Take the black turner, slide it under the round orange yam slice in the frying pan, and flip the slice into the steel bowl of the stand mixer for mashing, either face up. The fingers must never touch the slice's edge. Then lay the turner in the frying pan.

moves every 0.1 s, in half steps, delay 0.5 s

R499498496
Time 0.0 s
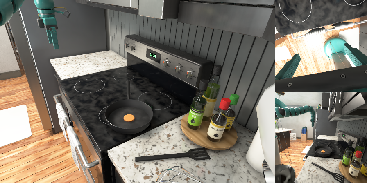C530 R400559458500600500556500417110e400501403

hold
R499488496e499488502
R499472496e501474502
R499456496e501458502
R499448496e501448502
R499446496e499448502
R499458496e499458502
R499466498e499466504
R501474498e501470502
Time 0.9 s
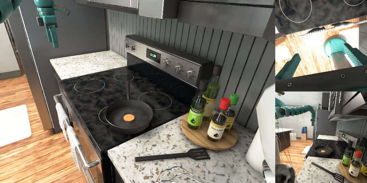C530 R400556458500600500556500417110e400499403

R499486496e500482500
hold
hold
hold
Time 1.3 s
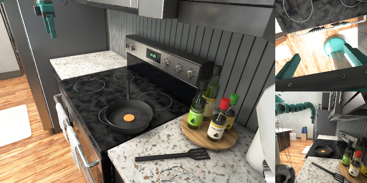C530 R400546458500600500556500417110e400488403

hold
R515500494501502498500
R535506492501502496497
R565512488502506491500e525518493
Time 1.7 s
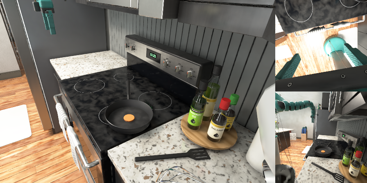C530 R400543458500600500556500417110e400485403

R589516484503508487494e532522487
R608524476503510482500
R616530468503510482497
R610532461505510482500
R598534456505510482497
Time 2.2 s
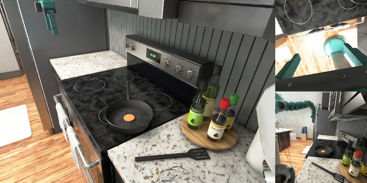C530 R404543458502600500555499417110e401485403

R569526464504508486500
R535514476502504493500
R515508487503502495500e507518488
R512506490
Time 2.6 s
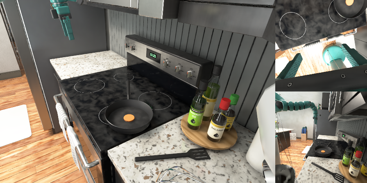C530 R429549453514599502548495412101e411490396

R513506488501502498500
R513506486501502496500
R513508486
R513508486501502498500
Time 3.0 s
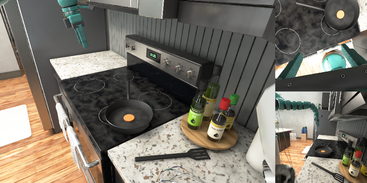C530 R441554447522598503544493410098e414492391

R513506488501502498500
R513506488501502498500
R513506488501500498500
R512504490501498496500
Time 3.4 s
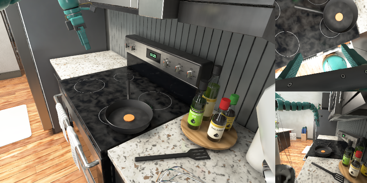C530 R444556445525597504542492410098e416495388

R510504491501500496500
R513506486501502496497
R519510480501504498500
R522514475501504498500
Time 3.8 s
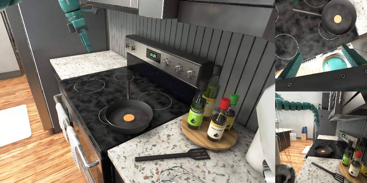C530 R447558443526596504541493409098e417496386

R523516477503504495500
R521516478502504493500e431626542
R524518473e430602540
R526538458501510496500e436594530
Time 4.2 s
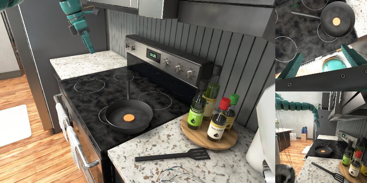C530 R450560441529596504540492409098e418500384

R529556448499510496500e447590519
R536554444500510494497e459578509
R547544445501508489500e466566503
R556544441502506485500e469570509
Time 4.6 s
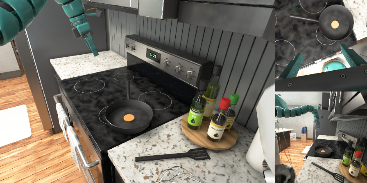C530 R454558440532594507540493409095e413514387

R560552431504508484500e470582504
R560556423505508482495e478584494
R560560417505508482500e485576477
R561562414507508481500
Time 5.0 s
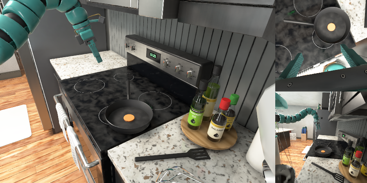C530 R460566432535594506535493407095e406526389

R563566412507510481500
R560568411505510482495
R559566413506508484500
R556568412505506488500
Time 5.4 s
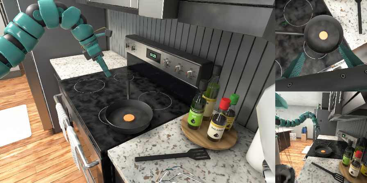C530 R474579416546589507529493404087e400546387

R552572411506506492500
R550572411505504495496
R548572412505504496500e531540441
R546572412506504498500e533540439
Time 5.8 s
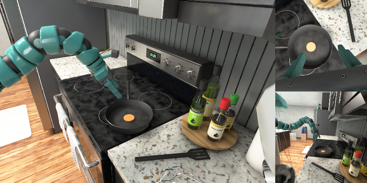C530 R487593398556582507521494402082e401561377

R543568417504504499500e535542438
R543562422503504497497e533538439
R531550439
R520532461504502499500
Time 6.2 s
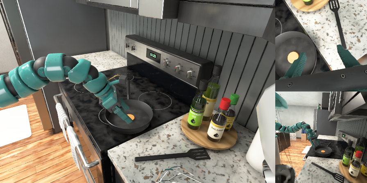C530 R498609379560580507517497401078e406571365

R509516479
hold
R499500498
hold
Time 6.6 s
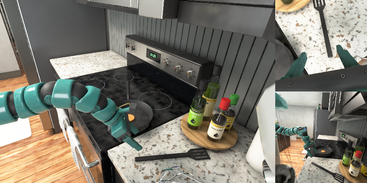C530 R507623362561579507513499401075e413579353

R499500498500500500497
R504506501
R509516504
R519530507
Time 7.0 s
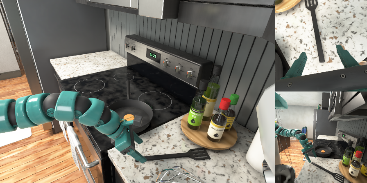C530 R509627359561579508513500401075e414580350

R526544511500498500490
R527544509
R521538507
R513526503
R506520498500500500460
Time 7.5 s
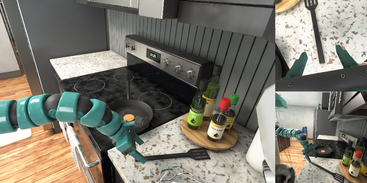C530 R510629359561579508512500401072e415581350

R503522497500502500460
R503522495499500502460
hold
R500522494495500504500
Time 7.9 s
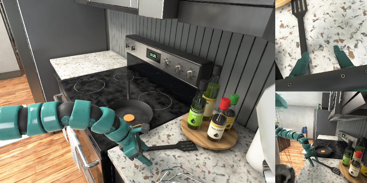C530 R516637362561579508513500401062e422583345

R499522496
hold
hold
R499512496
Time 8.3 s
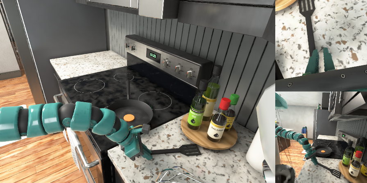C530 R517637362562578510513502401002e423583344

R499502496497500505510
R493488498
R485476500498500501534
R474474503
